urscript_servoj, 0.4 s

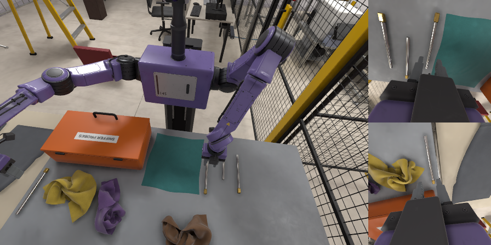R joints 103 52 73 43 -45 -111 27, 594 -544 1007, 1 -2 -100, -1 -100 2, 34. L joints 156 17 14 126 -22 -45 45, 405 208 953, 0 0 -100, -1 -100 0, 33. Torso joints 747. Base. Camera 754 105 1657, -62 -5 -78, -13 99 4
servoj([1.8061, 0.9027, 1.2684, 0.7587, -0.7796, -1.9346, 0.4722]) # right
rq_move(163) # right
servoj([2.7291, 0.2914, 0.2397, 2.1985, -0.3881, -0.7913, 0.7929]) # left
rq_move(166) # left
set_torso([0.747])
set_base([0.000, 0.000, 0.0000])

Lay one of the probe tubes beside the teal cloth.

servoj([1.7235, 0.9164, 1.2220, 0.8073, -0.9035, -1.6991, 0.4002]) # right
rq_move(179) # right
servoj([2.6105, 0.2473, 0.2288, 2.1576, -0.4420, -0.6837, 0.7792]) # left
rq_move(175) # left
set_base([0.000, 0.000, 0.0001])
